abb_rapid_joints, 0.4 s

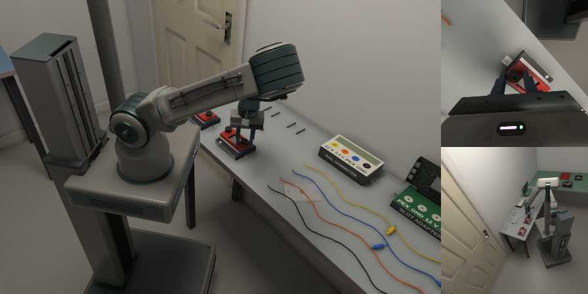R joints 10 57 67 132 -77 52 -166, 320 258 862, 0 1 -100, -99 -11 0, 35. Torso joints 546. Base. Camera 382 -634 1617, -12 74 -66, 98 19 4
MoveAbsJ [9.5,56.6,66.7,132.3,-76.5,51.6,-165.5], vmax, fine, tool0;
g_MoveTo 35.3;
Set_torso [546.1];
Set_base [0.0,0.0,0.0];

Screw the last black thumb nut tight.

MoveAbsJ [9.1,55.8,66.0,132.3,-76.1,50.7,-157.4], vmax, fine, tool0;
g_MoveTo 23.9;
